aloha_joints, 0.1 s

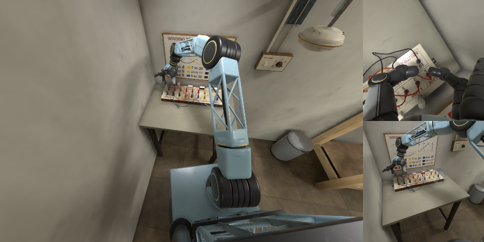R joints 5 54 25 66 2 65 -27, 873 221 136, -9 36 -93, 80 58 15, 20, tips 0 -23 158, 30 124 157, 0 21 160, -30 125 156. Torso joints 444. Base. Camera 12 195 786, 58 -7 -81, -12 -99 0
[0.079, 0.934, 0.434, 1.145, 0.037, 1.133, -0.478, 0.13, 0.000, -0.023, 0.158, 0.030, 0.124, 0.157, 0.000, 0.021, 0.160, -0.030, 0.125, 0.156, 0.444, 0.000, 0.000, 0.000]

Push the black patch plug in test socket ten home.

[0.089, 0.932, 0.428, 1.199, 0.062, 1.054, -0.465, 0.13, 0.000, -0.024, 0.158, 0.030, 0.125, 0.157, 0.000, 0.021, 0.160, -0.030, 0.125, 0.156, 0.445, 0.000, 0.000, -0.001]
